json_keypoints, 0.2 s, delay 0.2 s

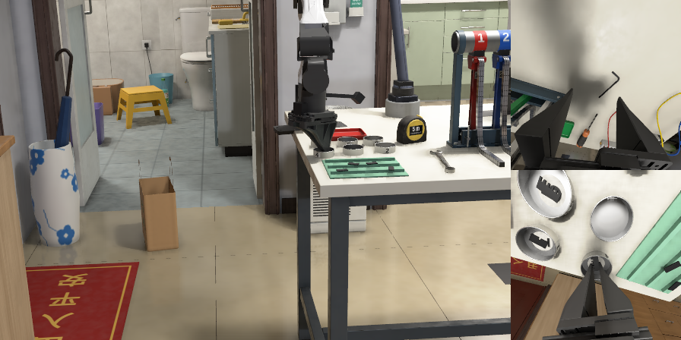R 360 -351 22, 4 -6 -100, 90 44 1, 11. L 292 377 132, 2 0 -100, -2 100 0, 75. Camera 1920 -837 457, -94 19 -29, 21 98 -3
{"right": {"points": [355.5, -343.6, 141.5, 345.8, -357.4, 21.7, 373.6, -343.7, 21.9]}, "left": {"points": [289.6, 376.5, 251.7, 290.4, 424.4, 131.9, 292.6, 329.5, 131.5]}}

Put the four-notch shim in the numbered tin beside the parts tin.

{"right": {"points": [354.9, -343.4, 139.5, 346.4, -356.7, 19.7, 371.9, -344.1, 19.9]}}
